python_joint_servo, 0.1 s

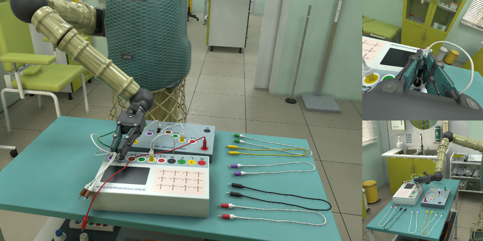R joints 110 -2 53 107 28 84 130, 770 210 118, 96 4 -28, 4 -100 0, 12. Torso joints 586. Camera 1505 591 664, -85 -22 -48, -26 97 2
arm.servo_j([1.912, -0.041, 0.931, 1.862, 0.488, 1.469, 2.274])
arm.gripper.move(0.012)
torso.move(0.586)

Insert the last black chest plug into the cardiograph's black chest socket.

arm.servo_j([1.906, -0.042, 0.927, 1.857, 0.482, 1.467, 2.276])
arm.gripper.move(0.006)
